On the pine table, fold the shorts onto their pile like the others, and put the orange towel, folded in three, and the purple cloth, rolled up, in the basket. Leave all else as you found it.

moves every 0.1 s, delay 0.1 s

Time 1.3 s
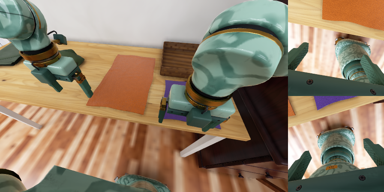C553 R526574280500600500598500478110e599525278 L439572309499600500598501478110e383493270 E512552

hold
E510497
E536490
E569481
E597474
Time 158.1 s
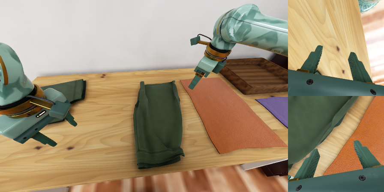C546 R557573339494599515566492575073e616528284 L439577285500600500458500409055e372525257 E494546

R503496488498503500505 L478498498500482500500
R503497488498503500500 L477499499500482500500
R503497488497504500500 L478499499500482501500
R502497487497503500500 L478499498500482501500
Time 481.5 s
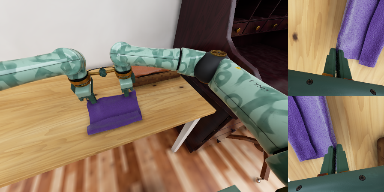C546 R478597345496599510470490595004e550542318 L438597333497599510530510405004e394535273 E486546

R494502520504500501500 L494501520504500502500
R492503525505500501500 L492502525505500502500
R492502525506500502500 L492501525506500501500
R492500524506500502500 L492500524505500501500
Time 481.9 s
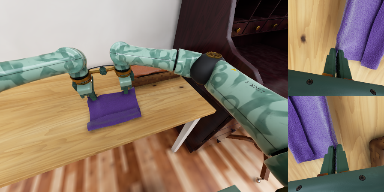C546 R476598352496599514470486594005e546543317 L436597340495599514530515406004e396536275 E486546

R492500523505500502500 L493500523505500502500
R493500523505500502500 L493500523505500502500
R494499520505500501500 L494498520505500502500
R497493508 L498493507
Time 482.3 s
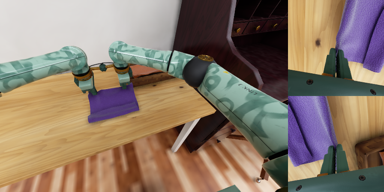C546 R473598362493598520470479593005e541545316 L433598350493598520529522407004e400539277 E486546

R501487495 L501488494
R505484488 L503484488
R505485486 L505484486
R506487485499500500500 L504487485499500500500
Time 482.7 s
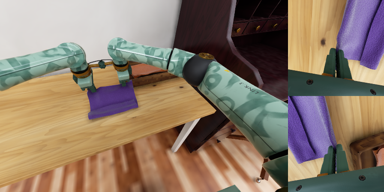C546 R473594362493597523470476592004e542543316 L433594350492597523529524407004e399537277 E486546

R505488483498500500500 L505488483498500499500
R506488482 L505488482
R506489481498500499500 L505488481
R507490481 L506491480499500500500
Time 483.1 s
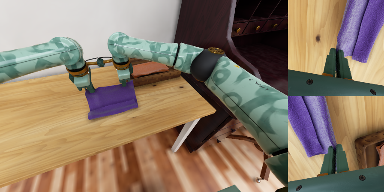C546 R475589355493597522470477593004e547540317 L435589344493597522529523407004e396533274 E486546

R507493480499500499500 L506493480498500500500
R508494479499500499500 L506494480498500500500
R507495481498500499500 L506495481
R504496488 L503496488499500500500
